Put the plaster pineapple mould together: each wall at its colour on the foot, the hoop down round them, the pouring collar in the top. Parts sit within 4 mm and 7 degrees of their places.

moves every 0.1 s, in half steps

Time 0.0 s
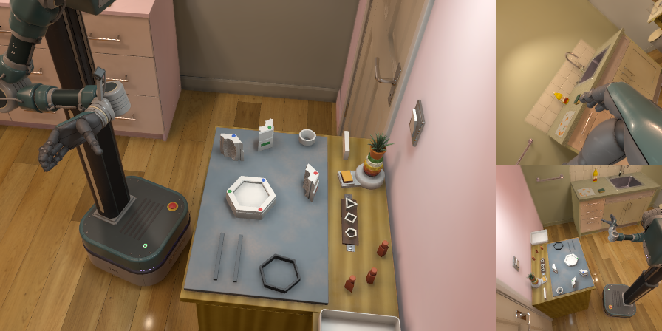C549 R410710441526497403403500474096t515488623i521606624m504606625r487607622l472604602e346727515

R501500501
R508498501499498501500
R518494500498492504500
R539490495497484508500
R560486492493474514500
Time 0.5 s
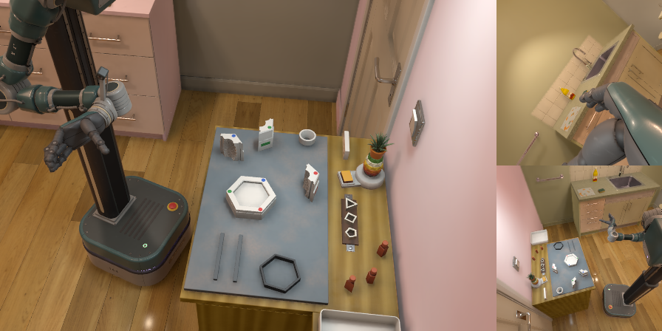C549 R416709440533497406406496467096t515488623i521606624m504606625r487607622l472604602e347727513

R581484492489466518500
R597480495487462522500e507486438
R606478502486458523500
R607478509483456526500
R607480518481456527500
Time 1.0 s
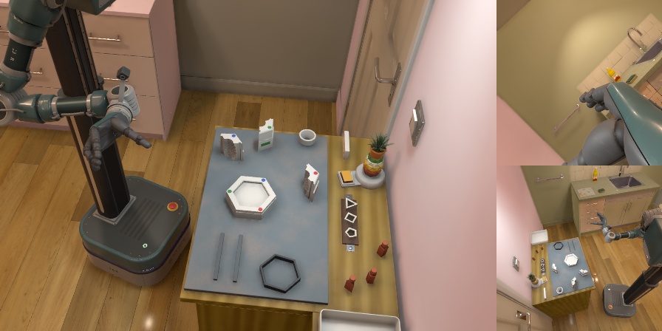C549 R439705440561495421423475441096t515488623i521606624m504606625r487607622l472604602e350724499

R605482525480458529500
R604486533480458529500e517478437
R602488540477456528500
R599492546476456530500
R596496554473456530500
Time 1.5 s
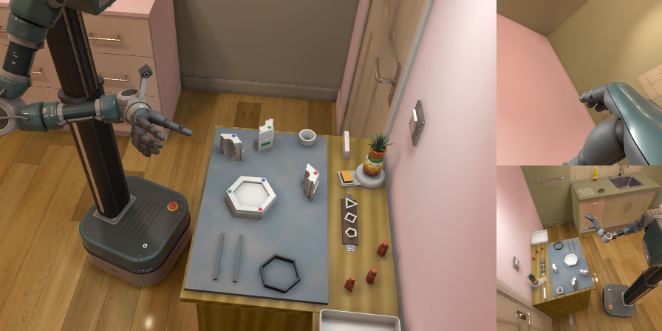C549 R469702450588503453462444426096t515488623i521606624m504606625r487607622l472604602e355720484

R591502561470456532500
R588506566467456532500
R582510572467456532500
R576516577464456532500
R567524579461456532500
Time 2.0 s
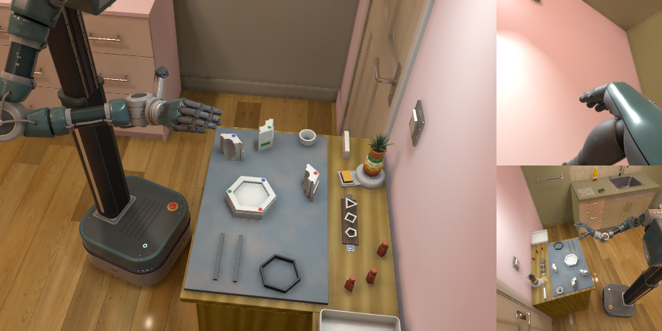C549 R492705468597520485508420441096t515488623i521606624m504606625r487607622l472604602e362714473

R559530579461456532500
R548534578463456530500
R539540577461456529500
R529546575459456529500
R523550571459458529500
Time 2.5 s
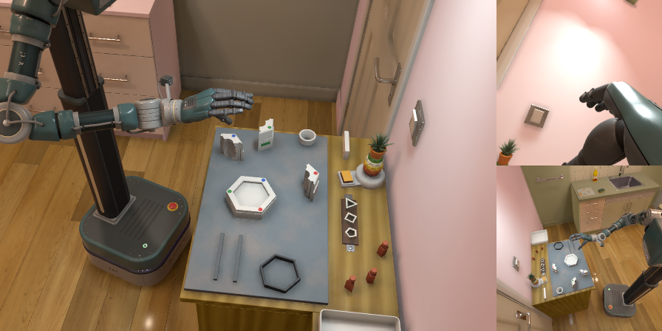C549 R502715486590542508543413477096t515488623i521606624m504606625r487607622l472604602e369708465

R511554567459458529500e526470469
R503558564460456527500e527468468
R495558555460456524500e531458462
R489556547463460525500e540438454
R484550536469466522500e546422449
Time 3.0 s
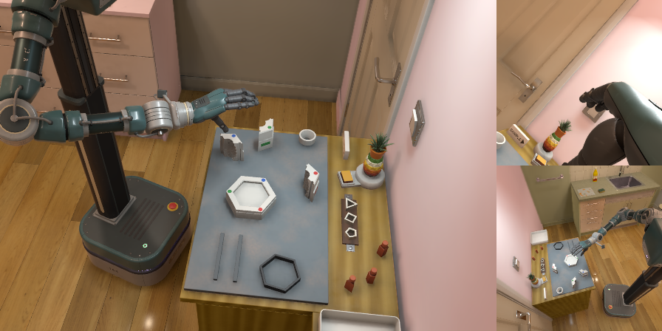C549 R501733501571568519562428530096t515488623i521606624m504606625r487607622l472604602e378699456

R483540526476472518500
R485530519482478513500
R486518515488486508500
R491510511494492505500
R494502508497496503500
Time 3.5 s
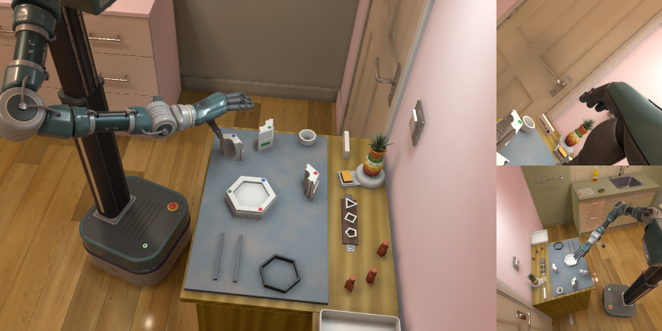C549 R498739503561576520562438547096t515488623i521606624m504606625r487607622l472604602e385686449

hold
hold
R500500506
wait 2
Rr500498500
Ri501500500m501500500r500475500l501490505
Ri502500500m502500500r501445484l504460505
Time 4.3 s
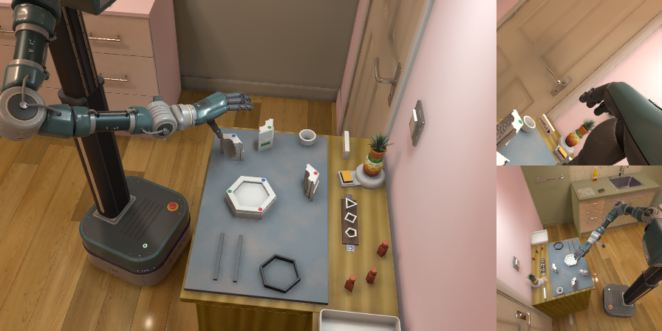C549 R498739503561576520562438547096t515488623i522606624m505606625r487590622l472598606e386686449

Ri502500500r502442458l507438483
Rr502463446l506449456
Rr501488463l503477457
Rr501499486l500498475
Rr500501497l500501494
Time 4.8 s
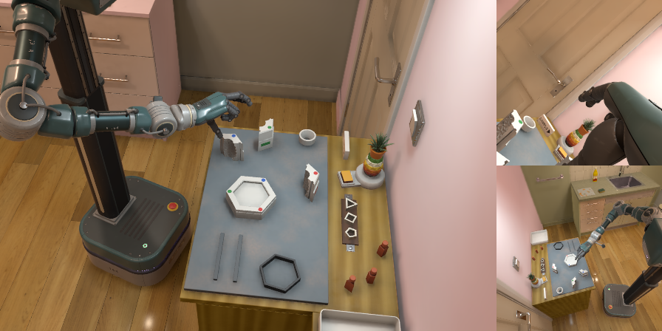C549 R498739503561576520562438547096t515488623i523606624m506606625r490540567l478538562e386686449

Rr500500499l501500498 B501499501
Rr500500499l501500498 B503495504
B509486511
B516476519
B522467527
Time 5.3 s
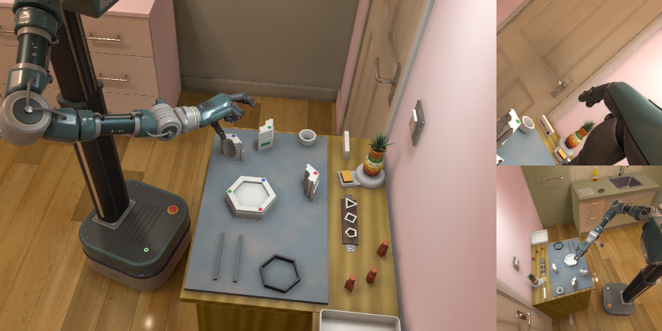C549 R501739500561576522561438550096t515488623i523606624m506606625r490540566l479539560e390685443

B527461532
B530457536
B532454538
B532454539
B531455538
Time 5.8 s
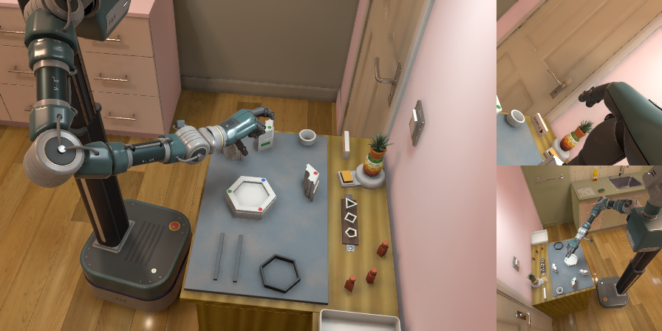C549 R516739488557576530553438557096t515488623i523606624m506606625r490540566l479539560e412686418

B529459535
B525464530
B520471524
B514480517
B507489510
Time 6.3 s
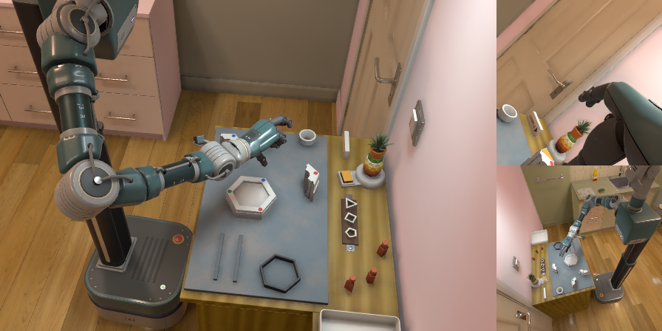C549 R527739481554577535548438562096t515488623i523606624m506606625r490540566l479539560e432686400

hold
hold
hold
hold
hold
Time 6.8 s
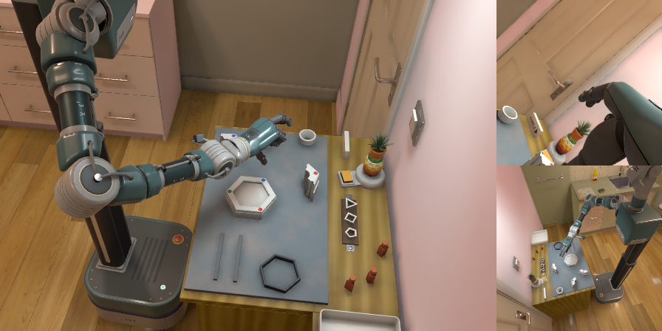C549 R527739481554576535548438562096t515488623i523606624m506606625r490540566l479539560e432686400

hold
hold
hold
hold
R508506506499502501500t500505501i500491501m500494500
R521514508497506505500t500511501i500486501m500489500
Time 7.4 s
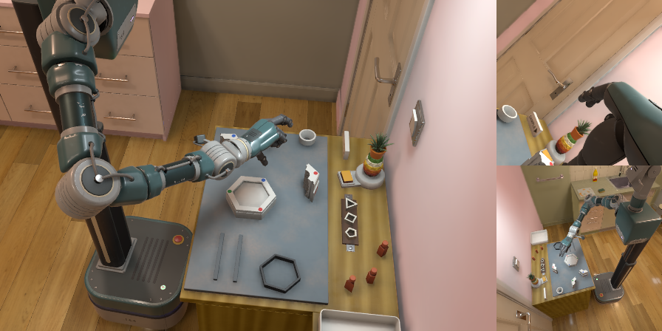C549 R527739481554577534548438562096t515489623i523603625m506605625r490540566l479539560e433686400

R525516513494510508500t500511501i501486500m500488500
R521514511492512509500t500513500i501489500m500488500
R517514507494514511500t500512500i500488500m500488500
R518512503492516512500t500512500i500487500m500488500
R527518506490520516500t500513500i500488500m500488500
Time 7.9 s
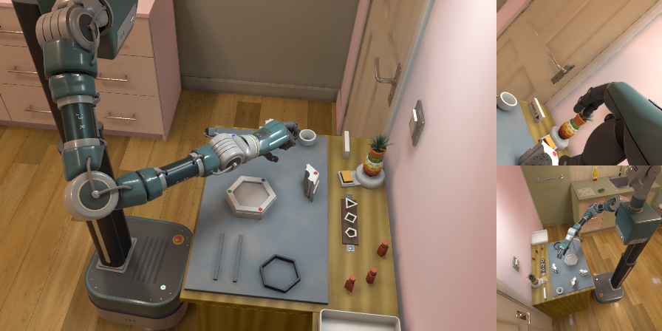C549 R533744482549583525560447559059t515509624i524580625m506585625r490540566l479539560e428706411

R543530510487532528500t500511500i500495500m500488500
R557540511488542538500t500509500i500496500m500495500e543580603
R563544511489548545500t500502500m501495500e567560603
R565544510492548545500t500503500
R559542509495544542500i500498500r500500499l500501499
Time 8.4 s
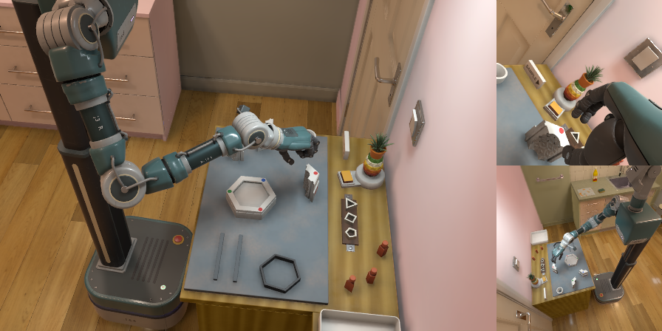C549 R546755484524597504590477536038t515520624i524573625m507573625r490540566l479539560e440723435

R552540507498538537500t499500500i500499500m500499500r500500499
R542536508500532530500t500501500r500500501
R532530506500524521500r500500501
R521524506499512511500
R511518504500504506500
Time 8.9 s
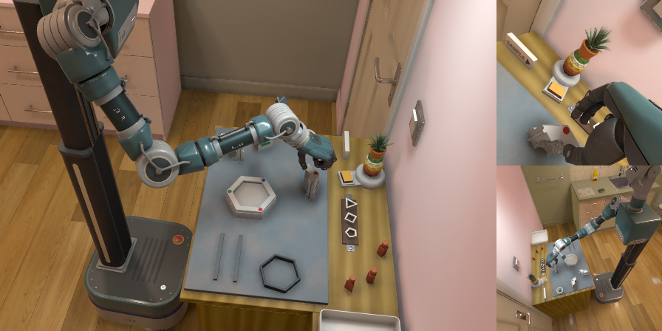C549 R555764485500600501599500512036t515521624i524572625m507572625r490540566l479539559e454723449

R503510503
hold
hold
hold
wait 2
R498498504
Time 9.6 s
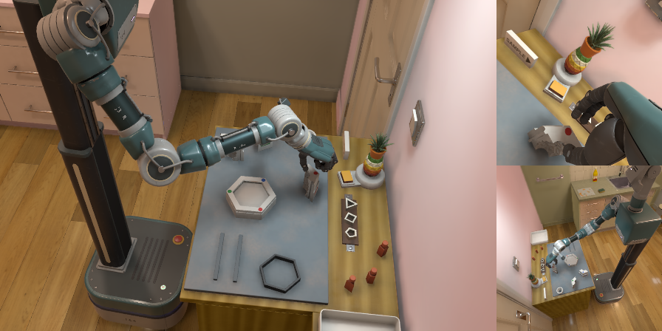C549 R556766485499600501599501512035t515522624i524572625m507572625r490540566l479539559e455723450

R497498505
hold
hold
hold
R499512501500502500500
R501524501
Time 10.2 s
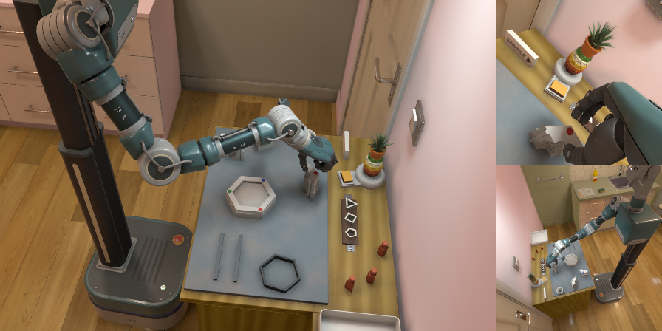C549 R555767485499600501599501511035t515522624i524572625m507572625r490540566l479539559e455723450

R501534501
R501534501
R500534503
R501530501
R503524503
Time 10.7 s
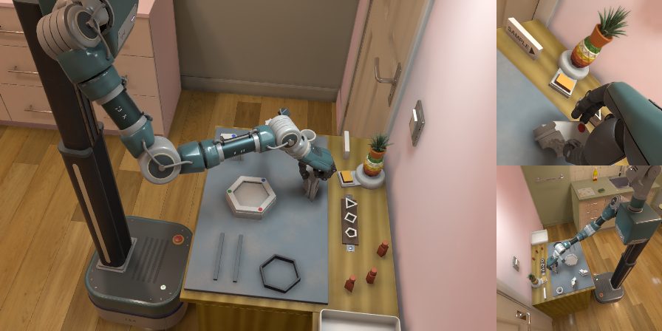C549 R556776485499600501599501511035t515522624i524572625m507572625r490540566l479539559e455724453

R503520503
hold
R499502501
R499498501
hold
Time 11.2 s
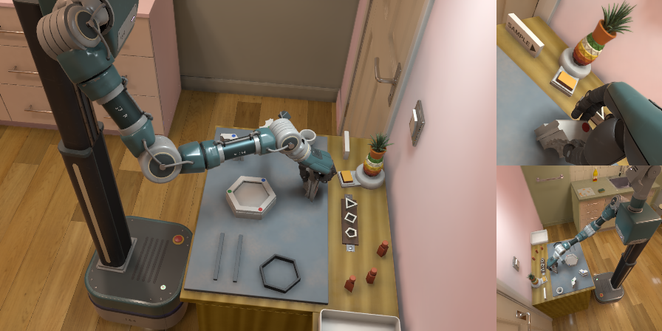C549 R557778485499600501599501511035t515522624i524572625m507572625r490540566l479539559e455724453

Rt500503500i500497500m500497500
Rt500505500i500495500m500495500
Rt500505500i500495500m500495500
Rt500505500i500495500m500495500
Rt500504500i500495500m500495500
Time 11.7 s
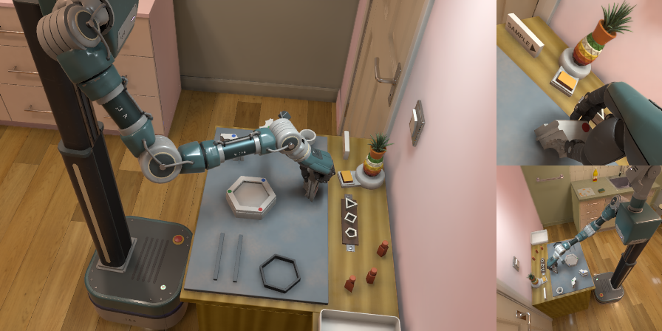C549 R557778485499600501599501511023t515528624i524565625m507566625r490540566l479539559e455724453

Rt500504500i500495500m500495500
Rt500504500i500495500m500495500
Rt500504500i500495500m500495500
Rt500499500m500500499
Rt500506498i499498499m500498498r500500499
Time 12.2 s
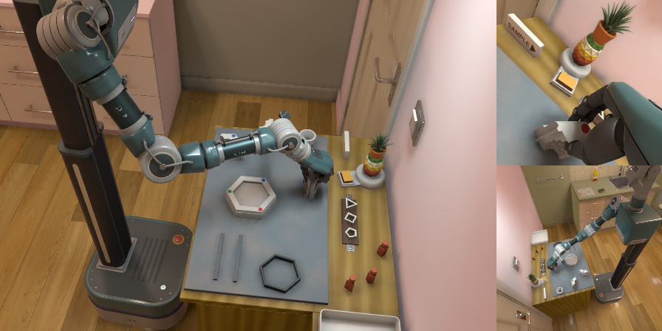C549 R557778485499600501599501511017t515528625i524560626m507561625r490540566l479539559e455724453

Rt501511497i499498499m499496498r500500497l500500498
Rt501512497i499497499
R499496501t501509498r500500497l501500497
R497486503t500507498r500500497
R496470501499502501500r500500497l501501498
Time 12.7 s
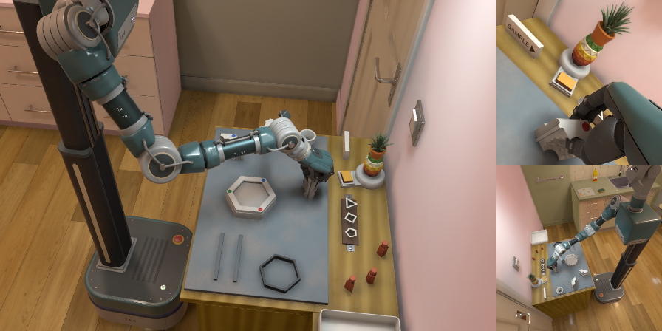C549 R557777485499600501599501511015t515531624i524561626m506561625r490540562l479540556e455724453

R486452496500512500500i499496498r500500497l500500498
R474442491500526500500
R454450484500542500500t501509498i499496498r500501497l500500498
R443462478499554501500t501510497i499495498m500495498l500501498
R432478475499560501500t501511497r500501498l500501498
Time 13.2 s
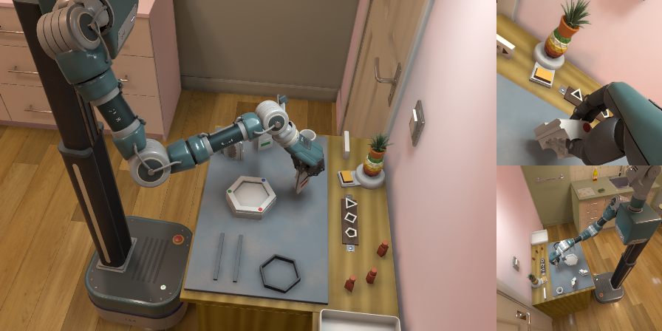C549 R547765481499600501598501479015t515531624i523561625m506561625r490541558l479541553e448728453

R431486473500562500500m500494498r500501498l500501498e455524516
R429494472500562500500e465514499
R431494470499562501500r499501499l500501499e470510500
R429496472499562501500e471512515
R429496474500562503500e474512513
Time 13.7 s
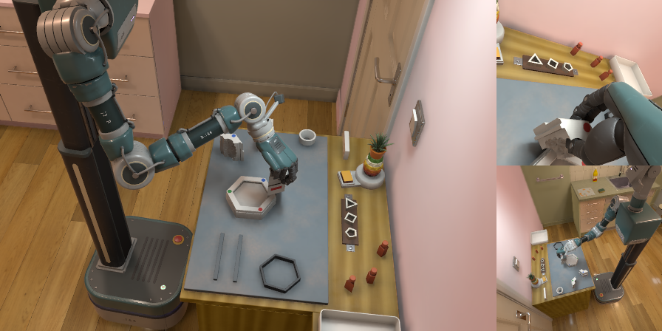C549 R530763473500600501573500431014t515531624i523561625m506561625r490542556l478542551e438732456

R435496478500558503500t500510497r500501499e483506502
R442498477499550501500e484506503
R447504480499540501500e478508509
R453508483500530503500e475508508
R467512489500518503500
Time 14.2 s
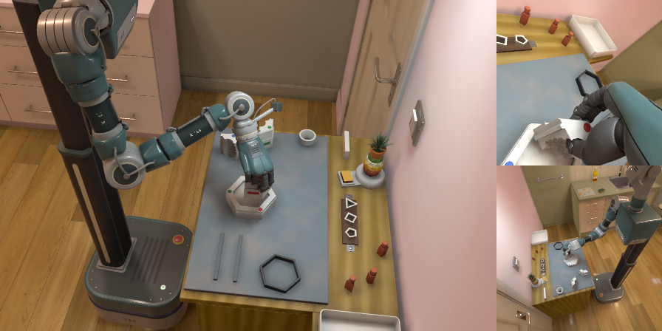C549 R516763467499600501543501410014t515531624i523561625m506561625r490543556l478542551e432734457

R482514495
R492512499
hold
hold
hold
R500504503496500501500
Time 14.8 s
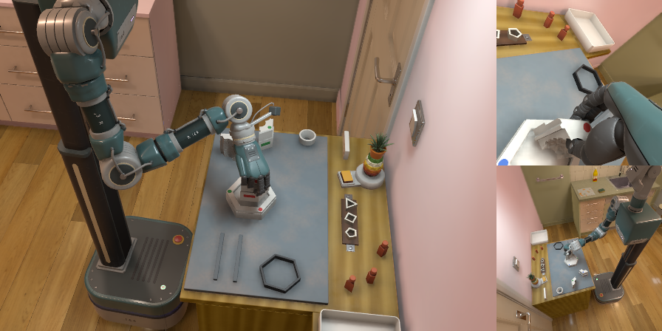C549 R515765467499600500542501409014t515531624i523561625m506561625r490543556l478542551e430735457

R500510503491498502500
R500516503491498502500
R500516503493498501500
R497516503
R499514501
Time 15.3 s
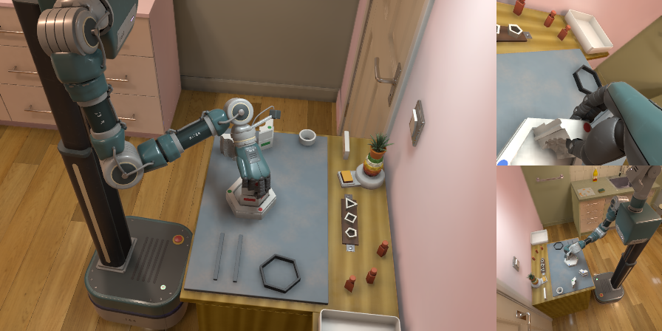C549 R515769467497600495543496410014t515531624i523561625m506561625r490543556l478542551e430735458

R500510500
R500508500
hold
hold
Rt499510497i500495499m500494497r500501500
